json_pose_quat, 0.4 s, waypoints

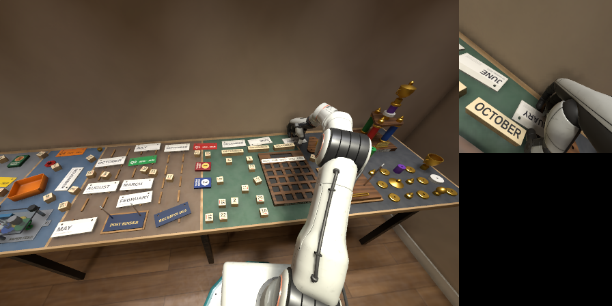R 834 -194 768, 0 1 -100, 98 21 0, 34, tips 22 28 162, 22 105 163, 9 62 105, -14 57 93, -30 55 85. Base. Camera 25 158 1433, 72 2 -70, 3 -100 0
{"arm": {"position": [0.834, -0.194, 0.768], "rotation": [0.002, -0.629, -0.777, -0.002], "gripper": 0.034, "thumb": [0.022, 0.028, 0.162], "index": [0.022, 0.105, 0.163], "middle": [0.009, 0.062, 0.105], "ring": [-0.014, 0.057, 0.093], "little": [-0.030, 0.055, 0.085]}, "base": [0.000, 0.000, 0.000]}

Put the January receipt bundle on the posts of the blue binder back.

{"arm": {"position": [0.834, -0.195, 0.762], "gripper": 0.026, "thumb": [0.023, 0.033, 0.154], "index": [0.023, 0.100, 0.157], "middle": [0.009, 0.062, 0.106], "little": [-0.029, 0.055, 0.085]}}
